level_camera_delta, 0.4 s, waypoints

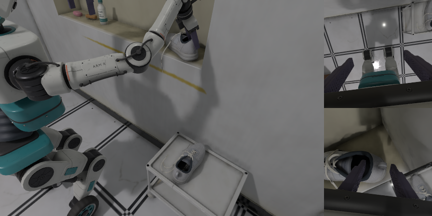R 165 361 872, 38 85 37, 35 24 -91, 62. L -331 211 830, 0 100 0, 79 0 -61, 128. Camera 1369, 1 68 73, 100 -2 0

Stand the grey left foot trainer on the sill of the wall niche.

R473468460499508502500 L500500500
